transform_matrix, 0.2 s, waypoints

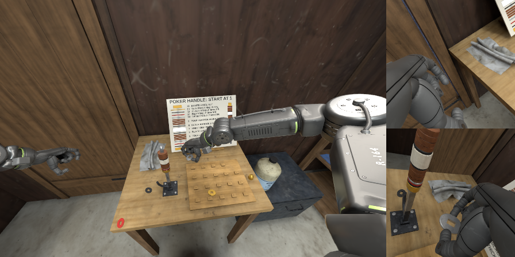R 478 -73 184, -16 20 -97, 75 67 2, 12, tips 15 22 91, 14 55 92, 5 38 53, -9 36 47, -18 35 43. L 524 370 201, -9 -33 -94, -97 25 0, 25, tips 13 -13 91, 14 -65 92, 5 -36 62, -8 -33 56, -18 -33 50. Base. Camera 138 -17 621, 76 -16 -62, -21 -98 0
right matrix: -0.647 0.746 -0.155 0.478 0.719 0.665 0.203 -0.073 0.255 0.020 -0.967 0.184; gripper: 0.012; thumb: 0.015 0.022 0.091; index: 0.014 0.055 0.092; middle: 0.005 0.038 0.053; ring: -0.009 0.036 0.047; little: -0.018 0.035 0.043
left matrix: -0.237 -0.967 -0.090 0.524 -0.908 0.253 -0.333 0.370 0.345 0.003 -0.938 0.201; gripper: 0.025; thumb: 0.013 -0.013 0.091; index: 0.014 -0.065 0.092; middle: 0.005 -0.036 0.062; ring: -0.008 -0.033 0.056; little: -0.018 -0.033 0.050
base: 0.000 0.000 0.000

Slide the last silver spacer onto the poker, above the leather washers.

right matrix: -0.472 0.875 -0.107 0.476 0.844 0.484 0.232 -0.066 0.254 0.019 -0.967 0.221; gripper: 0.000; thumb: 0.014 0.026 0.089; index: 0.016 0.049 0.089; middle: 0.005 0.037 0.054; little: -0.018 0.034 0.044
left matrix: -0.236 -0.968 -0.090 0.524 -0.909 0.253 -0.333 0.370 0.345 0.003 -0.939 0.201; gripper: 0.026; middle: 0.005 -0.037 0.061; ring: -0.009 -0.033 0.056
